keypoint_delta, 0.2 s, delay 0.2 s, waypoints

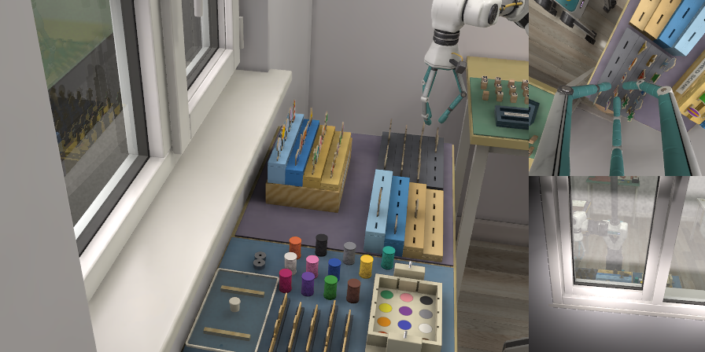R 428 817 1538, -1 100 -2, -98 -1 22, 27, tips 0 -19 199, 17 10 200, -17 10 199. Base. Camera 937, 0 54 84, 100 0 0

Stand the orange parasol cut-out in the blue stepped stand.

R526569544506501502498501504t500500500i500500500m500500500 B500499500
